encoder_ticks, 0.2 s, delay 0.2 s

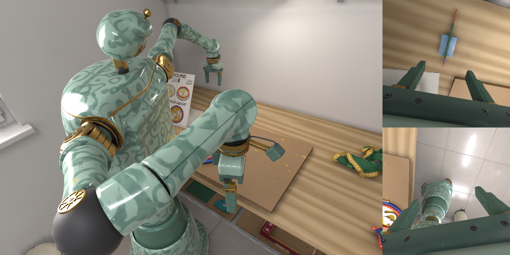R joints 120 51 -98 114 -110 116 -156, 416 -228 1146, 0 0 -100, 0 -100 0, 110. L joints 29 112 -74 76 150 -66 35, 174 712 953, -3 -8 -100, 90 -44 1, 80. Torso joints 358. Base. Camera 470 -604 1597, -28 76 -58, 96 25 -13
3415,2634,936,3343,792,3364,268,110,2382,3317,1201,2914,3754,1292,2443,80,358,0,0,2048

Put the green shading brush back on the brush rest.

3415,2634,936,3344,792,3364,268,110,2382,3321,1205,2913,3760,1281,2444,80,358,0,0,2048
